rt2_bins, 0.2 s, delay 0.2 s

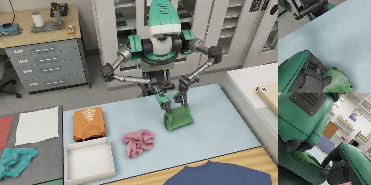R 575 -61 897, 51 14 -85, 82 22 53, 0, tips 10 41 123, 16 58 125, 7 45 63, -10 43 56, -22 42 51. L 543 59 894, 50 16 -85, 81 26 53, 0, tips 19 -38 124, 16 -58 124, 7 -45 62, -10 -43 56, -22 -42 51. Base. Camera 1510 -416 2077, -69 12 -71, 17 98 -1

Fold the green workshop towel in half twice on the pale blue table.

0 125 128 130 131 115 128 255 128 128 128 128 128 128 128 128 128 128 128 128 128 128 128 124 127 130 132 116 128 255 128 128 128 128 128 128 128 128 128 128 128 128 128 128 128 128 128 128
